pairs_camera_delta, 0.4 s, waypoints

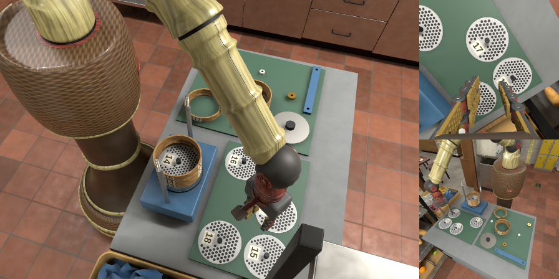R 122 196 852, -1 53 85, 63 66 -41, 36. Base. Camera 959, 0 -54 -84

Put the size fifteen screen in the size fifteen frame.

position x=+33 y=+89 z=+19 rotation rx=-0.7 ry=+0.5 rz=-0.3 | base forward=+0 left=+0 turn_left=+0.0
